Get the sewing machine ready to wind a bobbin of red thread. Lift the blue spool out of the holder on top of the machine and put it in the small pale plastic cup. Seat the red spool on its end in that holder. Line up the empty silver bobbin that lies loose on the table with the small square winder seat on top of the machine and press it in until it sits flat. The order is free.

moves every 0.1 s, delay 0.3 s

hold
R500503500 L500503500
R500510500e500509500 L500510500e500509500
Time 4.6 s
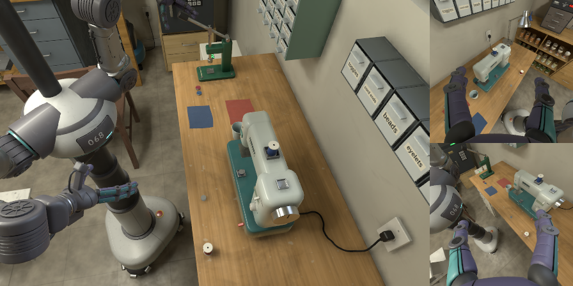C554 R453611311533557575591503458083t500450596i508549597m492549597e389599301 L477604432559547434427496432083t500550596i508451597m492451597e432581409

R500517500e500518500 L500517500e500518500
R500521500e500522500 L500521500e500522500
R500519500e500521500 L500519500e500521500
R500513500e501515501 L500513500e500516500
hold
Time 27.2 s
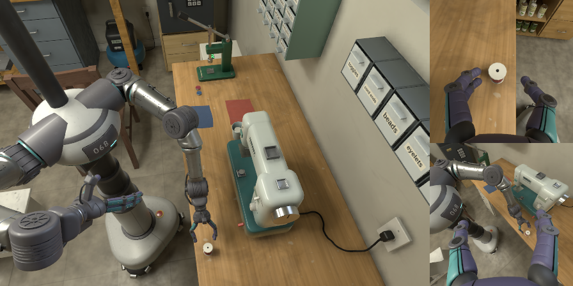C554 R453621311533557575591503458083t500450596i508549597m492549597e389609301 L493729318510568428401498484051t500531596i508469597m492469597e477661386

hold
L499500500
hold
hold
L499504498t500499500m500501500
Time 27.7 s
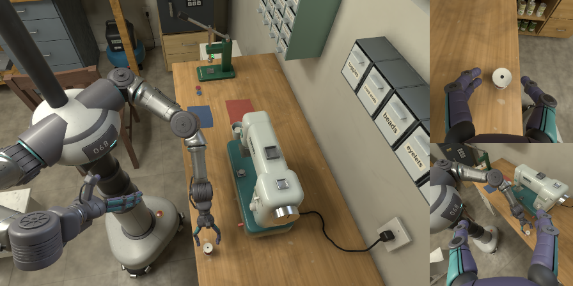C554 R453621311533557575591503459083t500450596i508549597m492549597e389609301 L496730317511568428401500485051t500531596i508469597m492469597e478666390

L500510497t500496500i500504500m500504500
L501514496m500505500
L500516496
L500515497500500499500t500497500i500504500m500505500
L500512498t500497500i500505500m500505500
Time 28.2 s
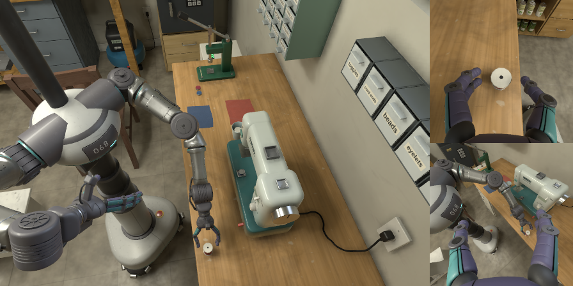C554 R453621311533557575591503459083t500450596i508549597m492549597e389609301 L496733316511568428401500485048t500530596i508470597m492471597e476674390

L499507499500500500500t500496500m500505500
Lt500495500i500505500m500505500
Lt500495500i500505500m500505500
Lt500494500i500506500m500506500
Lt500494500i500506500m500506500
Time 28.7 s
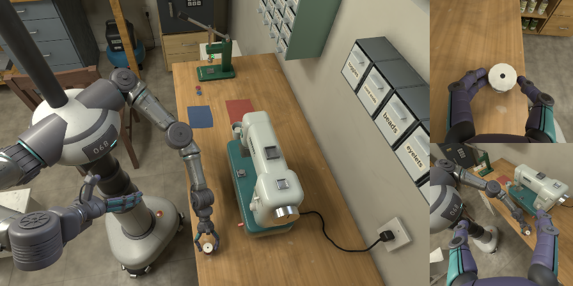C554 R453621311533557575591503459083t500450596i508549597m492549597e389609301 L496739315511568428401500485037t500525597i508476597m492478597e470680389

Lt500499500i500506500m500501500
Lt500494498i500504499m500504499
Lt500484494i500511496m500512496
Lt500475489i500517493m500518493
Lt500474487i500519492m500520491
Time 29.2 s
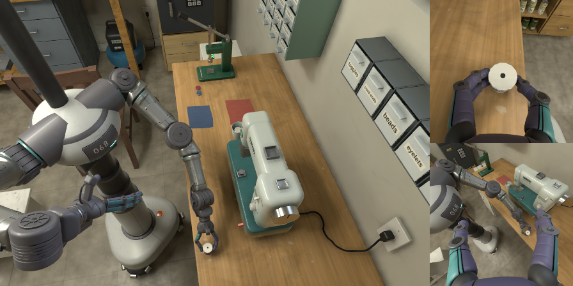C554 R453621311533557575591503459083t500450596i508549597m492549597e389609301 L496739315511568428401500485029t500521597i508482598m492481598e471680389

Lm500520492
Lt500475488
L500499500m500521492
L500493500t500476489
L500486500
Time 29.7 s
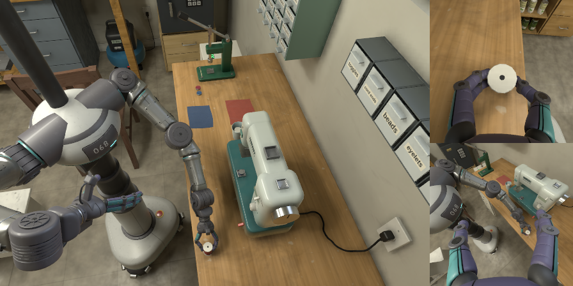C554 R453621311533557575591503459083t500450596i508549597m492549597e389609301 L496739315511568428401500485025t500519595i508483597m492482597e471680389

L501484501500499500500
L498485500500497500500
L498486502500497501500e505460483
L498486504500497502500e500459478
L502481508501495501500
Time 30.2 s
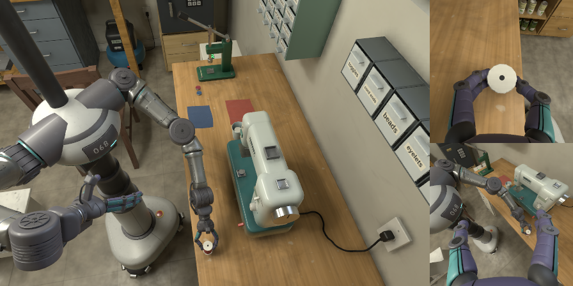C554 R453621311533557575591503459083t500450596i508549597m492549597e389609301 L496734315512568428401500484025t500519596i508483597m492482597e475671388

L507468515501490500500
L511458522501486499500
L513455527501485500500
L512456529501485500500
L512458531501486501500
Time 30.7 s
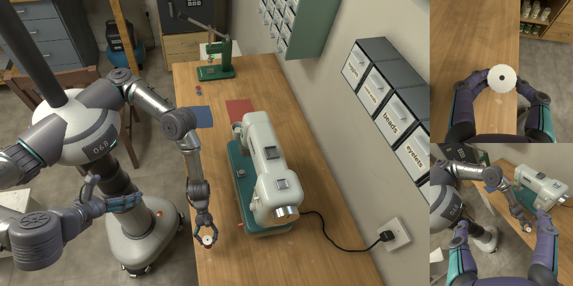C554 R453621311533557575591503459083t500450596i508549597m492549597e389609301 L497721319519568430404499473025t500519596i508483597m492482597e473644379

L513460531501486501500
L514461532501486501500e485463512
L515462533501486500500e483466512
L517463533501486500500e486470517
L519464534500486501500e492474523
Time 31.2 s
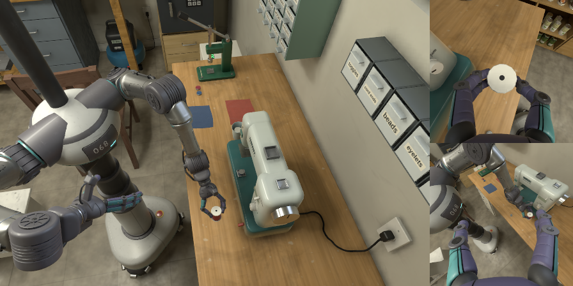C554 R453621311533557575591503459083t500450596i508549597m492549597e389609301 L504698335537570438415499448025t500519596i508483597m492482597e466620384

L521466534501487501500e495477528
L523467534501487500500
L525468533501486500500
L528470533500486500500
L532473531500486500500
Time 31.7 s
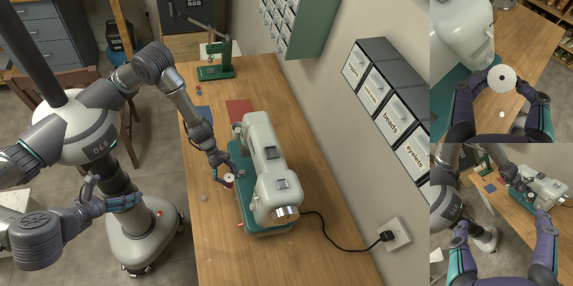C554 R453621311533557575591503459083t500450596i508549597m492549597e389609301 L514679353550571451430499428025t500519596i508483597m492482597e461606396

L537478527501486501500
L542486520501487501500
L542494512501488500500
L535501503501490500500
L524504497500493500500
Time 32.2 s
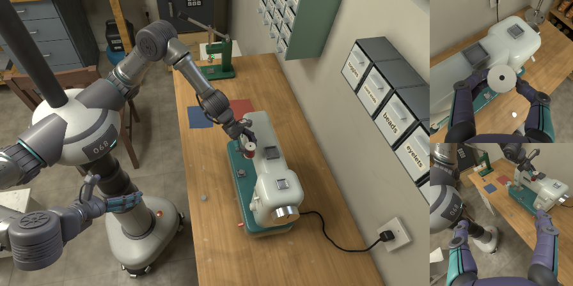C554 R453621311533557575591503458083t500450596i508549597m492549597e389609301 L531665370561572466451499413025t500519596i508483597m492482597e467606411

L512504497
L504501499500499499500
hold
hold
hold
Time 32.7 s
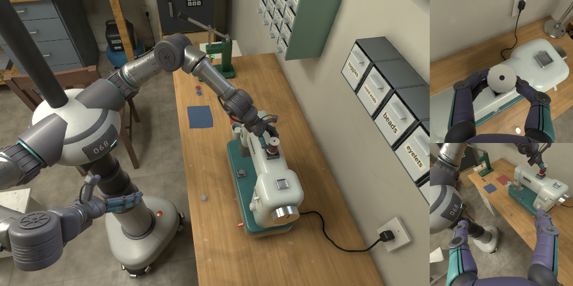C554 R453621311533557575591503458083t500450596i508549597m492549597e389609301 L545666371564572474463500407025t500519596i508483597m492482597e473613408

L500501500
L500502500
L499503500
L499504500
L499505500
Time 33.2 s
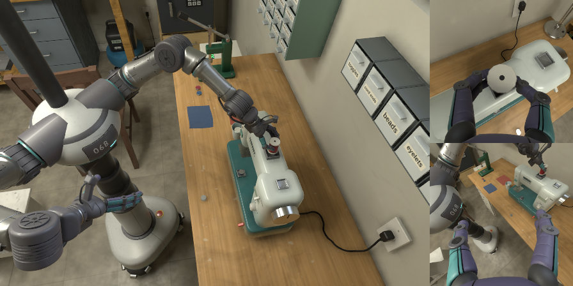C554 R453621311533557575591503459083t500450596i508549597m492549597e389609301 L545666371565572475463500407025t500519596i508483597m492482597e473613408

L500505500
L500505500
L500505500
L499504500
L499502500
